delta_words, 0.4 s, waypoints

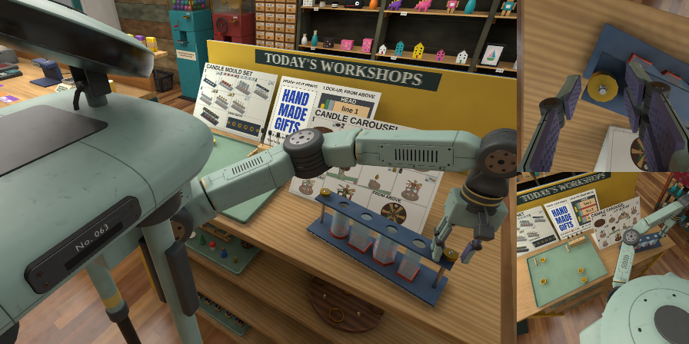R 408 511 439, 0 100 0, -94 0 33, 44. Base. Camera 652, -1 56 83, 100 2 0

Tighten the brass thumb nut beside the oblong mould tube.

R up 3 tipaway 0 close 1 B500500500
